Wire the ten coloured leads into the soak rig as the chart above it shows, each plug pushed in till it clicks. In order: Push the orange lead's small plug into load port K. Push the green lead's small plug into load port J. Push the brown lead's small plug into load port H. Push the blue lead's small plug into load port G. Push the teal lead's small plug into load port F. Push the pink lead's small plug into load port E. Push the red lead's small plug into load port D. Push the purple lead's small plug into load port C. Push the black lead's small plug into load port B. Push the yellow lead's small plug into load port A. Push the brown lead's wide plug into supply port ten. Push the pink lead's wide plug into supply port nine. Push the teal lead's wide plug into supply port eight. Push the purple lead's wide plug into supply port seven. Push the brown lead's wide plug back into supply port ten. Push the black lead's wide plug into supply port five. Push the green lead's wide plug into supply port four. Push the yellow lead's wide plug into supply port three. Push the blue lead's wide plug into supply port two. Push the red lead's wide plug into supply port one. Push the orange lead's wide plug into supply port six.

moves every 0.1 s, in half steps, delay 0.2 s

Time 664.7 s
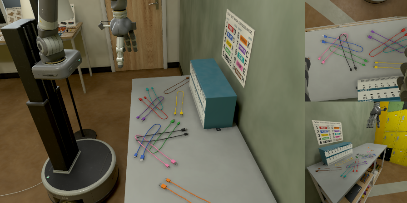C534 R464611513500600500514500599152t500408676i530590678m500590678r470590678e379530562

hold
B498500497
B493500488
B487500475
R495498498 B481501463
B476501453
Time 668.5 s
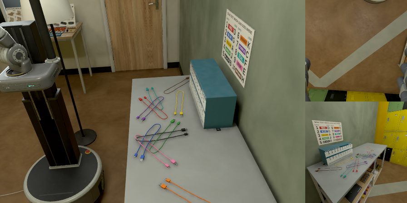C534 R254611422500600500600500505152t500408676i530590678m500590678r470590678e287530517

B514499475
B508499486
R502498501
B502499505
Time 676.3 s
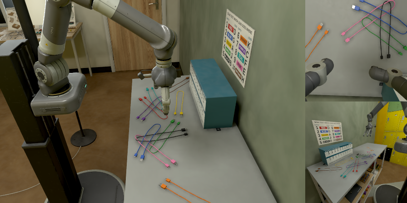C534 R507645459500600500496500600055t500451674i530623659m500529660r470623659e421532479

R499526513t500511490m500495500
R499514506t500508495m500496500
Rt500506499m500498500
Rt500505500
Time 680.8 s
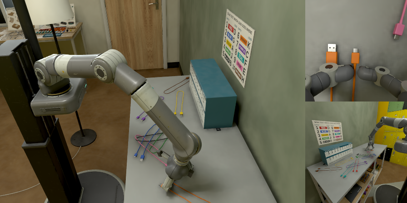C534 R512723420481597517559497581004t500484657i530620661m500512659r470621661e459593446

Rt500503501i500504496m500498501
Rt500505501m500496501
Rm500495500r500500501
Rt500504500m500495500
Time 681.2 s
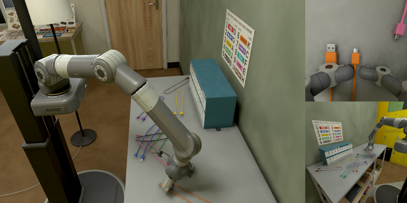C534 R512723420481597517559498581005t500485658i530620661m500513660r470625656e459594446

Rt500504500m500495500
Rm500495500r500499501
Rt500502499m500496498
Rt500508495i500502498m500486491r500497503
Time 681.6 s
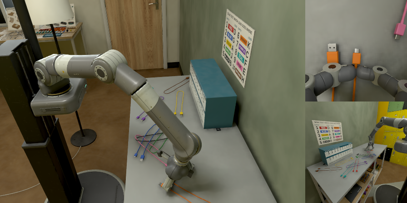C534 R512723420481597516559498581000t500489658i530620661m500509661r470625657e459594447

Rt500513491i500498502m500478485r500493506
Rt500515490i500495504m500475482r500491508
Ri500494505
R498498500i500493505r500491507
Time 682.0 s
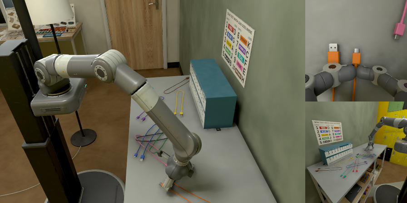C534 R512723420481597517559498581000t500489658i530617664m500509661r470623658e459594447

R498492500r500489509
R498484500i500497502r500489508
R498478498
R500484500i500501499m500476483r500495504
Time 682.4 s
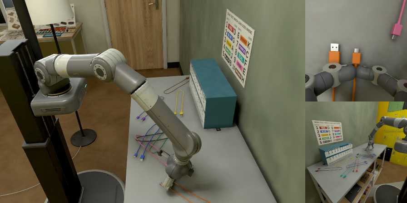C534 R512721420481597517559497581000t500489658i530607671m500508661r470615665e459592446

Rt500511493i500500499m500481488r500493504
R500500500t500508495i500500499m500486492r500492505
Ri500503498m500487492r500495503
R498496500500502500500r500496502
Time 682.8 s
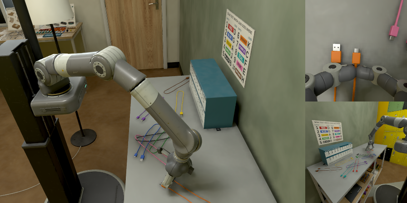C534 R512719420480597517559498581000t500489659i530603674m500508661r470606671e458590447

R499478504498508498500i500506496r500499500
R502454508497516497500
R504436518495524495500r500498501
R502430528494530493500
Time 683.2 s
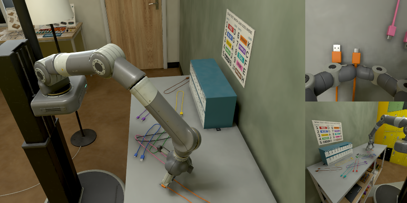C534 R512716420482597516562498578000t500489659i530602674m500508661r470601674e458588448

R505434540492534491500t500510494i500506496m500484490r500496502
R508440545492536493500t500511493m500482488r500498501
R509444551492534493500t500512492m500480486
R509448551492534493500t500514491m500478484r500499500
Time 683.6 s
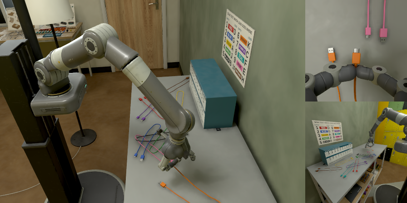C534 R513701427492599514579498561000t500489659i530602674m500508661r470598675e453572453

R508452556491534496500t500515490m500476483
R508456558491534498500t500516489m500475481r500498500
R510462557493536497500r500498501
R509466553495536497500
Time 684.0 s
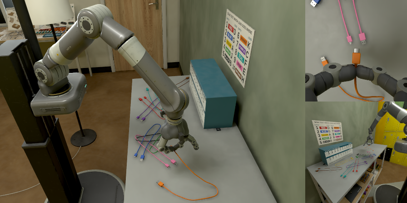C534 R515690439499600509593497538000t500489659i530603674m500508661r470597676e449558465

R511470553496536499500
R511474553496536501500
R510480555498536500500
R509482553500536500500
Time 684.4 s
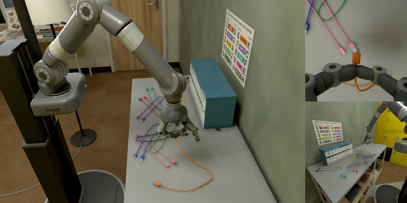C534 R517683451503600504599496510000t500489659i530603674m500509661r470595676e447550477

R509486551502536500500
R511488551504536499500
R509492551504536499500
R509496549505536497500
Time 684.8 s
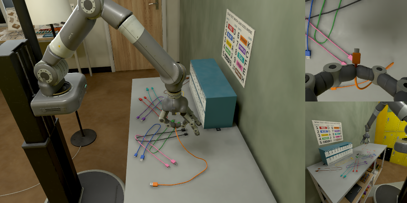C534 R520679463505600503598496482000t500489659i530603674m500509661r470595676e446547487

R509498549507536496500
R509498549507536496500
R509502549507536494500
R509504549507534494500
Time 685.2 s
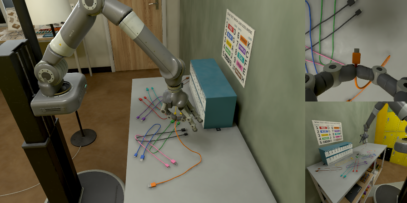C534 R522678474508599506589496454000t500489659i530603674m500509661r470595676e445545493

R509504551509534492500
R509508551508534490500
R507510552508534490500
R507512552510534488500
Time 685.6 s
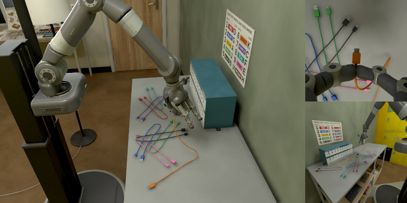C534 R524679485515598509573495431000t500489659i530603673m500509661r470595676e444544499

R509516551511532485500
R509518553511532483500
R507520554508530482500
R507524554508528480500
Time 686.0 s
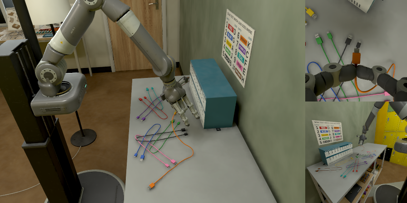C534 R526682497527596511552495415000t500489659i530603673m500509661r470595676e442543503

R507524550508526480500
R506524540506524480500
R508524539504524481500
R515528542504526479500e532532442
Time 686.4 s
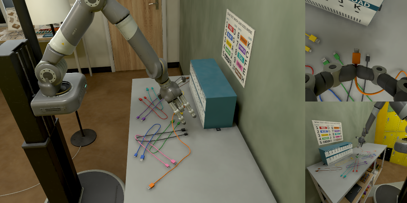C534 R528687508542590508531494405000t500489659i530603673m500509661r470595676e443543502

R526532544503528477500e545546460
R537536539503528477500e555560478
R546540525501526477500
R552544513500520482500
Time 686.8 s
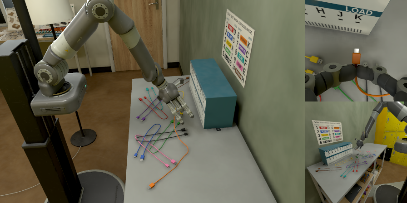C534 R533694517557582500510493401000t500489659i530603673m500509661r470595676e450550492

R551542507501514485500
R544536503500510490500
R531526501499506494500
R515512501
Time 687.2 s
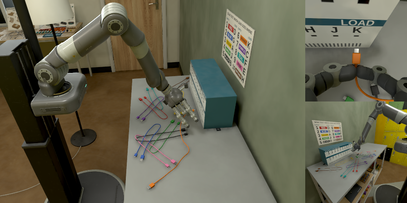C534 R544703520566575491494493400000t500489659i530603673m500509661r470595676e461564493

Rm500475482r500499500
Rt500512492i500504498m500480487r500498501
R500500500t500509495i500503498m500485491r500496501
Rt500508495i500503498m500486492r500498501
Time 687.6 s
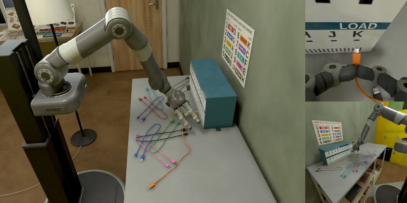C534 R547705520567574489492493401000t500489659i530603673m500509661r470594677e464569494

R504502499t500506496m500489493r500500499
R509504496t500505497i500499500m500491495r500502499
R513506495t500504497i500499500m500492495r500503499
R513508495t500504498i500501499m500493496r500506498
